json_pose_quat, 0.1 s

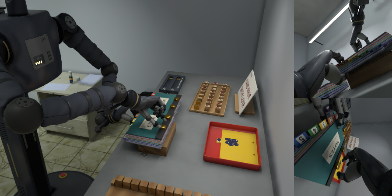R 615 11 899, 71 -6 -70, 8 100 0, 23, tips 15 21 124, 15 73 126, 7 43 74, -10 40 66, -21 39 60. L 501 117 848, 98 3 -19, -19 -1 -98, 35, tips 15 -23 124, 23 -73 125, 6 -72 124, -11 -43 56, -22 -42 51. Base. Camera 854 -807 1433, -30 84 -45, 94 33 -2
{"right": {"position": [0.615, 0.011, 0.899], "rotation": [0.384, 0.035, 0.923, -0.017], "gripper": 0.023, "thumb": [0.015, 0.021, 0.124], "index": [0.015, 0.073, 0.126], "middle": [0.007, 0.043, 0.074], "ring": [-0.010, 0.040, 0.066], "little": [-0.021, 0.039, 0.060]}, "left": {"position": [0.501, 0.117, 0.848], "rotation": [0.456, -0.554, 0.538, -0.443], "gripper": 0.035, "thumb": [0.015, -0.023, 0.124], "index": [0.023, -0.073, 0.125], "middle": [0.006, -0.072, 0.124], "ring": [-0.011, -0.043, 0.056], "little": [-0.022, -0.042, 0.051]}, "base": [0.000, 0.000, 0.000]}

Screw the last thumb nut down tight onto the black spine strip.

{"right": {"position": [0.616, 0.011, 0.898], "rotation": [0.384, 0.021, 0.923, -0.011], "thumb": [0.015, 0.020, 0.124], "little": [-0.021, 0.039, 0.059]}, "left": {"position": [0.502, 0.117, 0.848], "rotation": [0.452, -0.556, 0.540, -0.441], "gripper": 0.020, "thumb": [0.022, -0.073, 0.097], "index": [0.021, -0.048, 0.117], "middle": [0.005, -0.050, 0.116], "little": [-0.021, -0.041, 0.051]}}
